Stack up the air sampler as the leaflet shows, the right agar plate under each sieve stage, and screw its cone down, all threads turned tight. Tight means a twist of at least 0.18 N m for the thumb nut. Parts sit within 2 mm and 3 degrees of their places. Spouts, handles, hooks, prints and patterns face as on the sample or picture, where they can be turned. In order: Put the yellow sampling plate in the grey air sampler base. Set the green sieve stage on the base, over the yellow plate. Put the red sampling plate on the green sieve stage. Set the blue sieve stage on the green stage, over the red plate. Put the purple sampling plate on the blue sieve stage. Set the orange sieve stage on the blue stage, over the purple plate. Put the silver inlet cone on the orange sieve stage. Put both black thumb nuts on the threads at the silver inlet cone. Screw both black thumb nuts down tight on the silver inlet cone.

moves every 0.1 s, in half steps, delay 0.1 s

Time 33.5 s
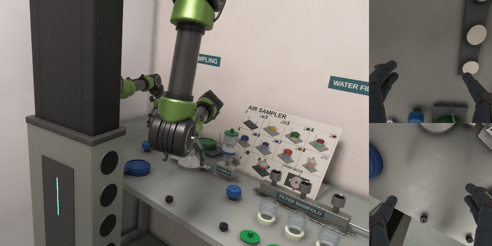C518 R509615515500600500600500497122t500430645i512569647m488569647e497562434 L475621639501600499570500571116t500567645i512433646m488434647e426557549

L358510539502468501500
L358508539502468501500
L358508539500466503500
L358510539500466503500
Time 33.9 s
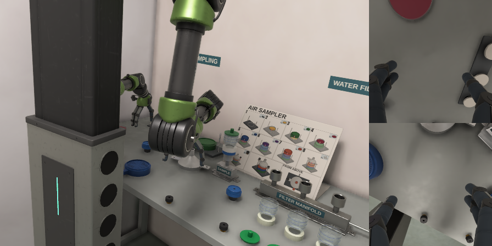C518 R509615515500600500600500497122t500430645i512569647m488569647e497562434 L455623645501600499559500581116t500567645i512433646m488434647e420558548

L360510537500464503500
L367510535502464501500
L394512528502466501500
L429514518500474500500
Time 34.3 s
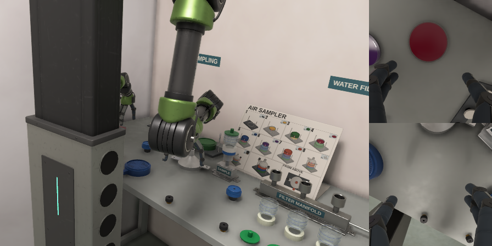C518 R509615515500600500600500497122t500430645i512569647m488569647e497562434 L430625653500600499539500592116t500567645i512433646m488434647e414557551

L464510508500484500500
L485504503502492501500
hold
hold
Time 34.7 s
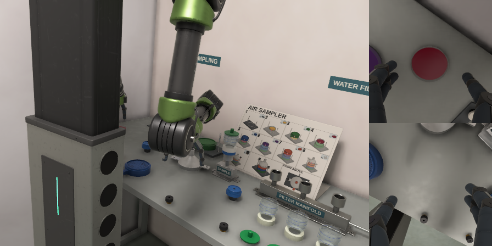C518 R509615515500600500600500497122t500430645i512569647m488569647e497562434 L420627655501600499528500596116t500567645i512433646m488434647e412556553

hold
L502514494t500496500i500505500m500504500
L504530493500498500500t500489500i500512500m500511500
L505542491t500495501i500504501m500504501
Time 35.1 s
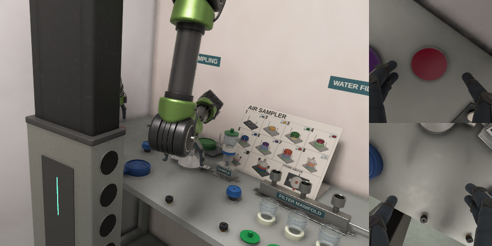C518 R509615515500600500600500497122t500430645i512569647m488569647e497562434 L420627655500600500528500596114t500566645i512434646m488435647e412557553

L502542494t500498500i500502500m500502500
L501534496t500499500i500502500m500501500
L500524497t500491501i500508501m500508501
L500514497t500498500i500502500m500502500
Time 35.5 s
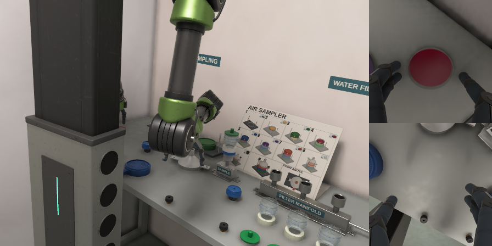C518 R509615515500600500600500497122t500430645i512569647m488569647e497562434 L421634654500600500527500596102t500560646i512441647m488441647e412556554

Lt500497500i500502500m500502500
Lt500492500i500507500m500506500
Lt500499500i500501500m500501500
Lt500492500i500507500m500507500
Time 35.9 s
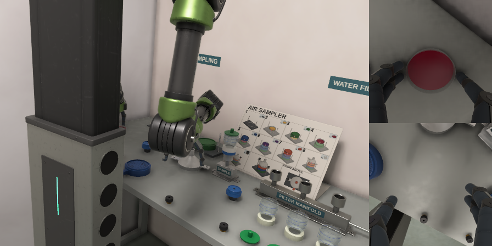C518 R509615515500600500600500497122t500430645i512569647m488569647e497562434 L421636654500600500527500596091t500554646i512446647m488445647e412556554

Lt500505499i500497499m500498499
Lt500498499i500503499m500503499
Lt500497499i500504499m500504499
Lt500496500i500505500m500505500
Lt500495500i500506500m500506500
Lt500497500i500502500m500502500
Lt500493500i500504500m500504500
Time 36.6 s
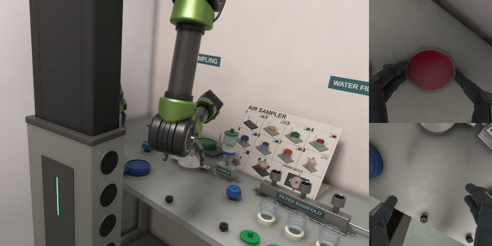C518 R509615515500600500600500497122t500430645i512569647m488569647e497562434 L421636654500600500527500596080t500549645i512451646m488452646e412556554

Lt500490500i500507500m500506500
Lt500490500i500508500m500507500
L500486497t500490500i500509500m500508500
L500464497m500509500
L515450489500508500500
L541446474499518502500t500490500
L573452458500530503500
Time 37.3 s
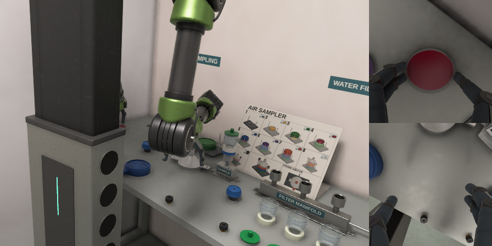C518 R509615515500600500600500497122t500430645i512569647m488569647e497562434 L421632654500600500528500596080t500549645i512451646m488452646e412557553

L602464440500534500500
L618472430500536500500
L623478424500534500500
L625480423500532500500
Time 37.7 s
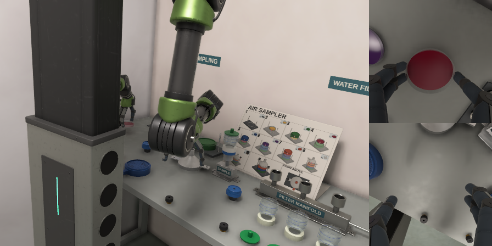C518 R509615515500600500600500497122t500430645i512569647m488569647e497562434 L433626648500600500541500591080t500549645i512451646m488452646e415560545

L626482424500530500500
L628482422498530499500
L628484422498530499500
L628482422498530499500
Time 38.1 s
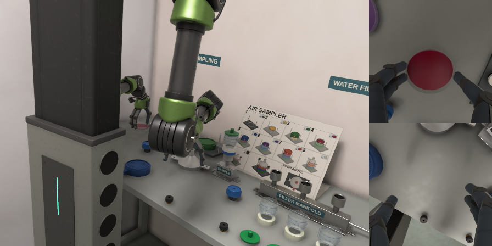C518 R509615515500600500600500497122t500430645i512569647m488569647e497562434 L456623634499600500559500581080t500549645i512451646m488452646e419562538

L626484424498530499500
L626482424498530499500
L626484424498530499500
L626484427500530497500
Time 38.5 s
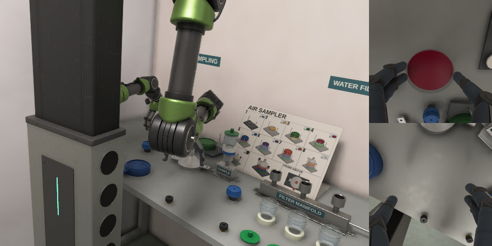C518 R509615515500600500600500497122t500430645i512569647m488569647e497562434 L476621622499600500572501570080t500549645i512451646m488452646e422562534

L628484428501530498500
L631486433500530497500
L634486439498530499500
L638488450498530499500
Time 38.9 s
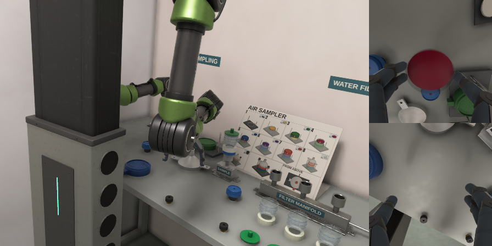C518 R509615515500600500600500497122t500430645i512569647m488569647e497562434 L497618610499600500583500556080t500549645i512451646m488452646e428561534

L640492463498530499500
L642496482500532500500
L641500505500534500500
L622508521500532497500
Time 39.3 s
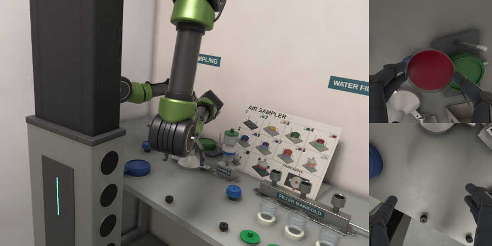C518 R509615515500600500600500497122t500430645i512569647m488569647e497562434 L520617604499600500591501541080t500549645i512451646m488452646e440557539

L588518526500526497500
L551522520500520497500
L521514513
hold
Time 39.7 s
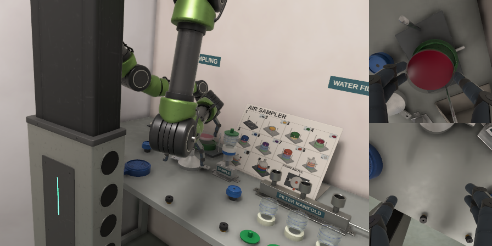C518 R509615515500600500600500498122t500430645i512569647m488569647e497562434 L538620607499600500596501526080t500549645i512451646m488452646e455546549

L499498502
hold
hold
L499504502
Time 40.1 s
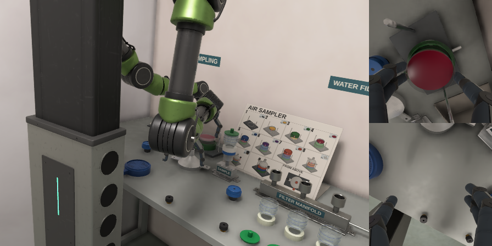C518 R509615515500600500600500497122t500430645i512569647m488569647e497562433 L538621608500600500597500524080t500549645i512451646m488452646e456545551

L499512502
L499520502
L497524500
L497522500
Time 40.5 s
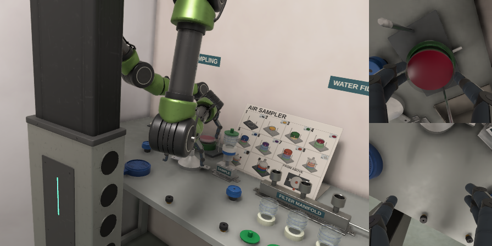C518 R509615515500600500600500497122t500430645i512569647m488569647e497562433 L539623608500600500597500524080t500549645i512451646m488452646e457544551

L497518500
L498510499
hold
hold
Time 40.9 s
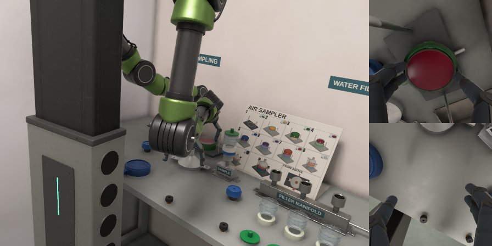C518 R509615515500600500600500497122t500430645i512569647m488569647e497562433 L539626608500600500597500524080t500549645i512451646m488452646e458543552

hold
Lt500495500i500504500m500504500
Lt500499500i500500501m500500501
Lt500502500i500498500m500498500
Lt500503500i500497500m500497500
Lt500504500i500497500m500497500
Lt500508500i500493500m500493500
Lt500516500i500486500m500485500
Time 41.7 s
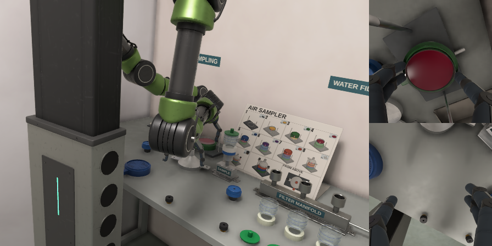C518 R509615515500600500600500497122t500430645i512569647m488569647e497562434 L539626608500600500597500524085t500551645i512449646m488449646e458543552

Lt500517500i500484500m500484500
Lt500512500
Lt500505500
hold
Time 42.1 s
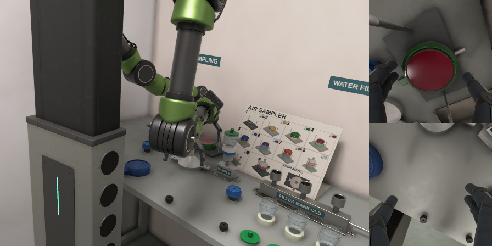C518 R509615515500600500600500497122t500430645i512569647m488569647e497562433 L539626608500600500597500524116t500568645i512434647m488434647e458543552

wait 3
L498486499
L498466499
L486450488500502500500
L467442471501506498500
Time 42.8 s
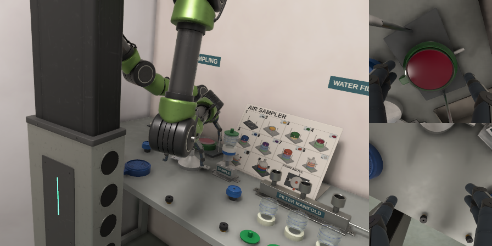C518 R509615515500600500600500497122t500430645i512569647m488569647e497562433 L539626608500600500597500524122t500570646i512431646m488431647e457543552

L437450448501510498500
L412468427501512498500
L397486411500512500500
L391498403500512500500
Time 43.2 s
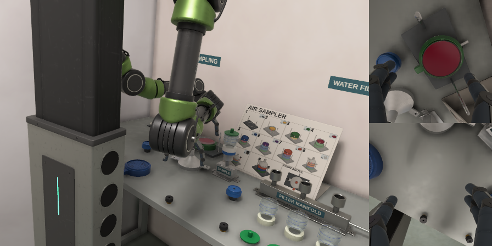C518 R509615515500600500600500497122t500430645i512569647m488569647e497562433 L533617604501600501598499521122t500570646i512431646m488431647e447553543

L389504402499510502500
L389506402499510502500
L391508403499510502500
L391508403499512502500
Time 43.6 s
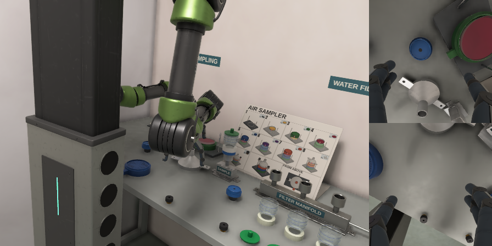C518 R509615515500600500600500497122t500430645i512569647m488569647e497562434 L514617587501600501599499514122t500570646i512431646m488431647e429562529

L392508402499512502500
L392508399499512502500
L396510397499512502500
L399510394499512502500
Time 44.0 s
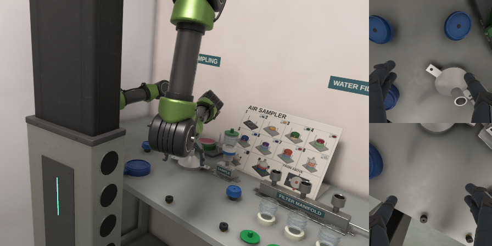C518 R509615515500600500600500497122t500430645i512569647m488569647e497562434 L496618571501600501600499507122t500570646i512431646m488431647e412565514

L400510393499512502500
L401510391499512502500
L403514392499514502500
L405516392499514502500
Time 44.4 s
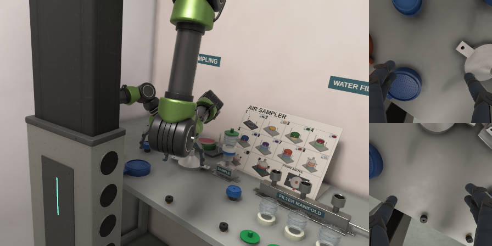C518 R509615515500600500600500497122t500430645i512569647m488569647e497562434 L482620556500600500600500501122t500570646i512431646m488431647e394563501

L418522405500514500500
L438526425500514500500
L460526452
L480518475500506500500
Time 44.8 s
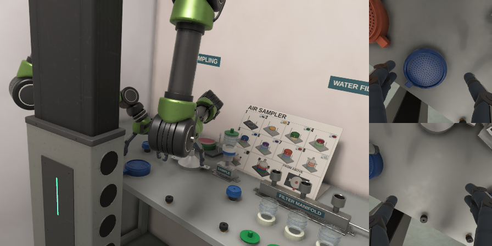C518 R509615515500600500600500497122t500430645i512569647m488569647e497562434 L466623538500600500600500493122t500570646i512431646m488431647e378557491

hold
hold
hold
hold
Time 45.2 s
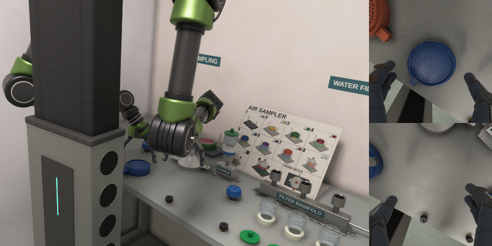C518 R509615515500600500600500497122t500430645i512569647m488569647e497562434 L463626535500600500600500490122t500570646i512431646m488431647e375555490

hold
hold
L502500501
hold
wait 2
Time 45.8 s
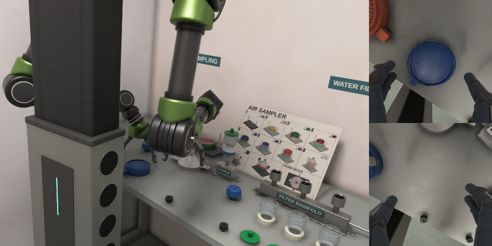C518 R509615515500600500600500497122t500430645i512569647m488569647e497562434 L463626535500600500600500490122t500570646i512431646m488431647e375555490

hold
L500516500t500499500i500501500m500501500
L502534501498500499500t500495501i500504501m500504501
L502546501t500497500i500504500m500503500
L502546501t500498501i500502501
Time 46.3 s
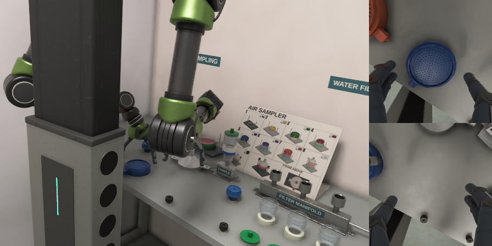C518 R509615515500600500600500497122t500430645i512569647m488569647e497562434 L464628535500600500599500490120t500569646i512432647m488432647e375555491

L500538500t500495501i500504501m500504501
L500528500t500499500i500501500m500501500
Lt500496501i500503501m500503501
Lt500494501i500505501m500505501
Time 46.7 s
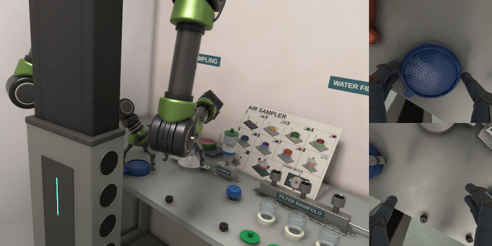C518 R509615515500600500600500497122t500430645i512569647m488569647e497562434 L464635536500600500600500490111t500564647i512436648m488436647e377556491

Lt500501500i500499500m500499500
Lt500499500i500501500m500501500
Lt500496500i500503500m500504500
Lt500493501i500505501
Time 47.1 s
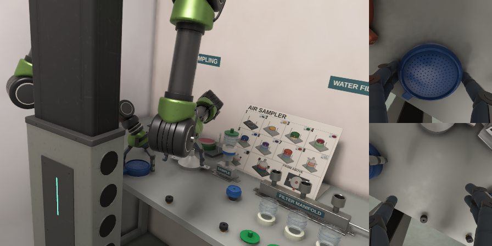C518 R509615515500600500600500497122t500430645i512569647m488569647e497562434 L464635536500600500600500490108t500563647i512437648m488437648e377556491

Lt500500499i500501499m500502499
Lt500506499i500497499m500497499
Lt500498500i500501500m500502500
Lt500489501i500507501m500509501
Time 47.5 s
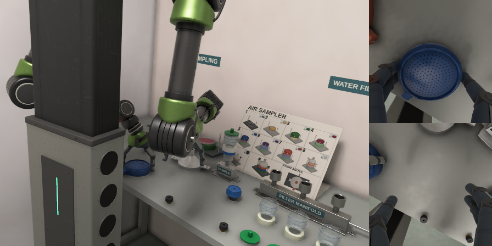C518 R509615515500600500600500497122t500430645i512569647m488569647e497562434 L464635536500600500600500490106t500563647i512439647m488439647e377556491

Lt500481501i500513501m500514501
Li500511501m500512501
L501490498t500485500i500512501m500514501
L501470498i500513501
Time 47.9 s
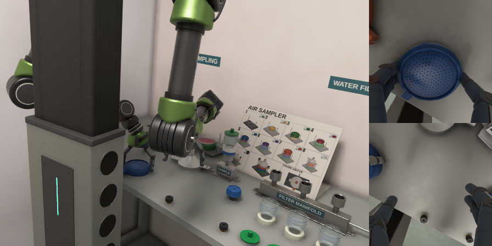C518 R509615515500600500600500497122t500430645i512569647m488569647e497562434 L464635536500600500600500490099t500557647i512441648m488441647e377556491

L512450513
L531438537500498500500
L555442568500496500500
L573450590502494501500
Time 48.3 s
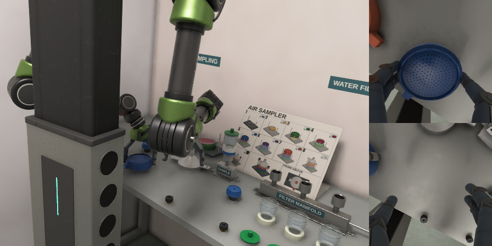C518 R509615515500600500600500497122t500430645i512569647m488569647e497562434 L466628539500600500600500491099t500557646i512441648m488442647e378557491

L586460603502494501500
L590468607502494501500
L592472605500494500500
L592472605
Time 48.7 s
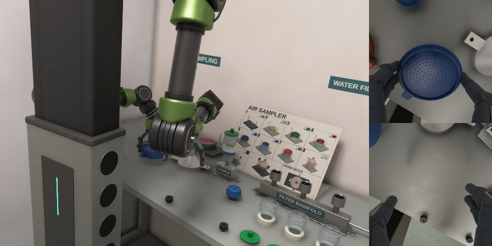C518 R509615515500600500600500497122t500430645i512569647m488569647e497562434 L480623555500600500600500494099t500557646i512441648m488442647e393563500

L594472602501496498500
L597472602501496498500
L600474599501496498500
L602476599500496500500
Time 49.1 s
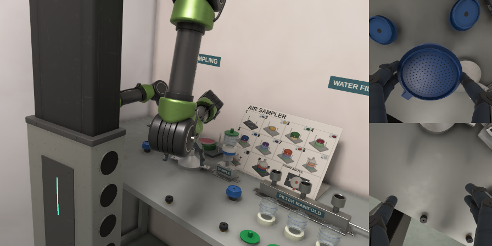C518 R509615515500600500600500497122t500430645i512569647m488569647e497562434 L496619572500600500600500496099t500557646i512441648m488442647e411565514

L603478594500496500500
L603478594
L605480593501498498500
L608482593
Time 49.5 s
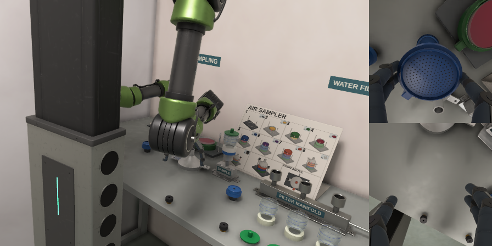C518 R509615515500600500600500497122t500430645i512569647m488569647e497562434 L513616588500600499600500498099t500557646i512441648m488442647e428562529

L609490588501502498500
L610498584501508498500
L597508571501512498500
L573516553501514498500
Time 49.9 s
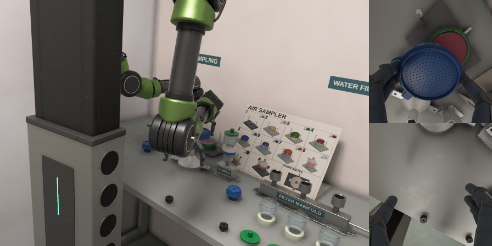C518 R509615515500600500600500497122t500430645i512569647m488569647e497562434 L531615602500600500600500496099t500557646i512441648m488442647e446553545

L544518532503514500500
L519512514
hold
hold
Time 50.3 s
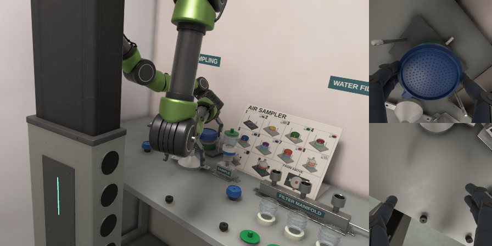C518 R509615515500600500600500498122t500430645i512569647m488569647e497562433 L539618608500600500599500489099t500557646i512441648m488442647e457542554

hold
hold
hold
hold
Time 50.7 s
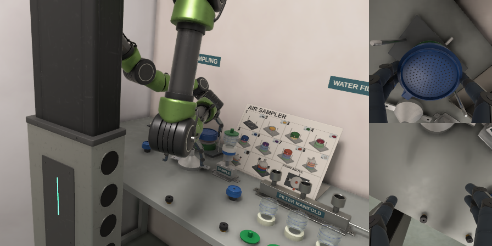C518 R509615515500600500600500498122t500430645i512569647m488569647e497562433 L539618608500600501599500489099t500557646i512441648m488442647e458542554

hold
L494494498
hold
hold
hold
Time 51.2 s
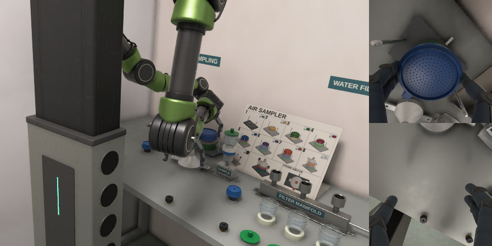C518 R509615515500600500600500497122t500430645i512569647m488569647e497562433 L538618608500600501599500489099t500557646i512441648m488442647e457542554

hold
L500504500497498500500
L500510500
L500518500
L498520499
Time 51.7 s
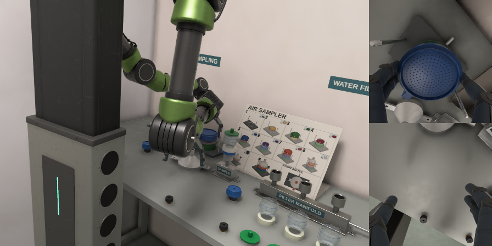C518 R509615515500600500600500497122t500430645i512569647m488569647e497562433 L539619608500600500599500490099t500557646i512441648m488442647e458541555

L498522499
L498520499
L497518497
L497514497
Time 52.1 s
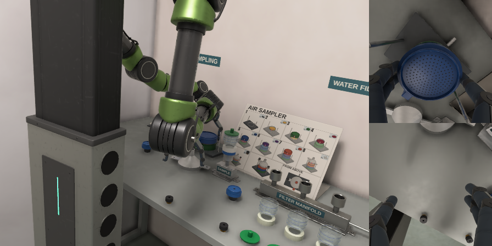C518 R509615515500600500600500497122t500430645i512569647m488569647e497562433 L539623608500600499600500490099t500557646i512441648m488442647e460539556

L497508497
L498502499
hold
Lt500484501i500511501m500513501
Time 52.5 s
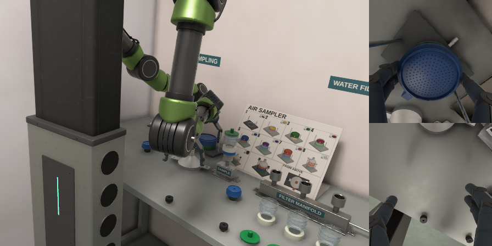C518 R509615515500600500600500497122t500430645i512569647m488569647e497562433 L539626608500600499600500490099t500557646i512441648m488442647e460538557

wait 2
L497498497t500492501i500506501m500507501
Lt500501500i500501500m500501500
Lt500502500i500499500m500499500
Lt500503500i500497500m500497500
Lt500503500i500496500m500496500
Lt500506500i500494500m500495500
Lt500506500i500497500m500496500
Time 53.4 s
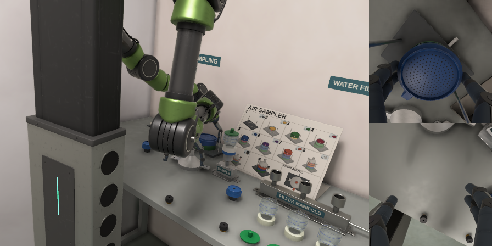C518 R509615515500600500600500497122t500430645i512569647m488569647e497562433 L539626608500600500600500490107t500562646i512437647m488438647e461538557

hold
Li500500499
Lm500499500
hold
Li500499500
L498486499
L498466499
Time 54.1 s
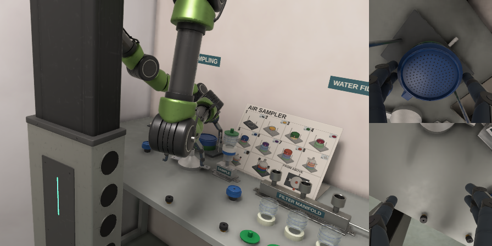C518 R509615515500600500600500497122t500430645i512569647m488569647e497562433 L539626608500600500600500490116t500567646i512435647m488434647e460538557

L486444498
L463428497498498496500
L426434500
L391450501500498494500
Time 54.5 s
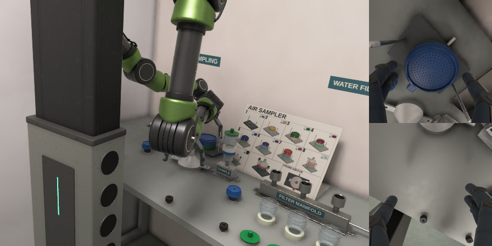C518 R509615515500600500600500497122t500430645i512569647m488569647e497562433 L537619608500600500600500490116t500567646i512434647m488434647e456543554

L366474506
L354492507
L352502510
L353508508499500502500
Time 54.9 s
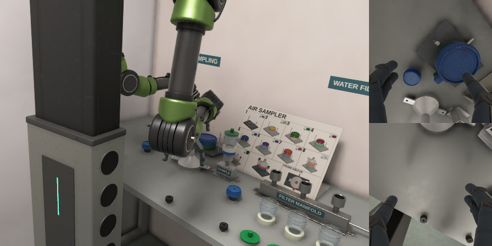C518 R509615515500600500600500497122t500430645i512569647m488569647e497562433 L519613609503600500600497491116t500567646i512434647m488434647e441554547

L353512508
L353514508
L353514508500502503500
L353516508
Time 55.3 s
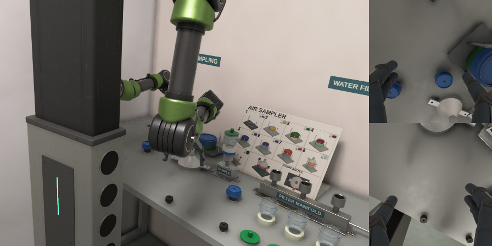C518 R509615515500600500600500497122t500430645i512569647m488569647e497562434 L495614611503600499600497491116t500567646i512434647m488434647e428560541

L353516508
L354516507500500503500
L356516508
L354516507
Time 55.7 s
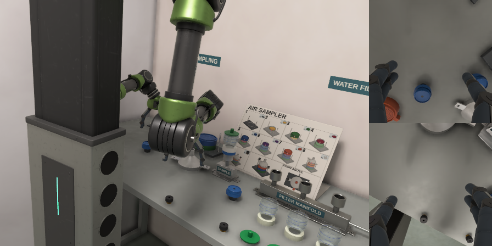C518 R509615515500600500600500497122t500430645i512569647m488569647e497562434 L471617613502600500599498490116t500567646i512434647m488434647e419562535

L354516507500500503500
L354516507
L354518507
L354518507
